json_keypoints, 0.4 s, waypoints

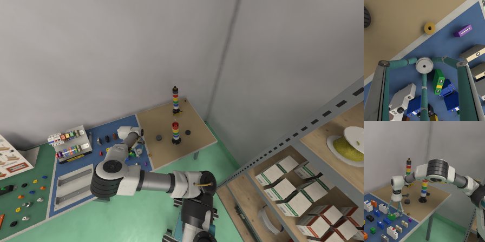R 571 -357 11, 0 1 -100, 41 91 0, 48, tips 0 -30 199, 26 15 199, -27 15 199. Base. Head -74 53. Camera 132 -76 947, 17 -58 -80, -96 -28 0
{"arm": {"points": [571.4, -357.4, 131.3, 557.5, -387.7, 11.2, 585.0, -325.8, 11.4], "thumb": [0.0, -30.0, 198.9], "index": [26.2, 14.9, 198.9], "middle": [-26.7, 15.2, 198.9]}, "base": [0.0, 0.0, 0.000], "head": [-1.288, 0.923]}

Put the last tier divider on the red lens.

{"arm": {"points": [571.0, -356.3, 151.3, 561.1, -379.5, 31.4, 581.4, -334.0, 31.2], "thumb": [0.0, -18.7, 196.3], "index": [12.1, 6.9, 195.2], "middle": [-12.8, 7.2, 195.2]}, "base": [0.1, -0.1, 0.000]}
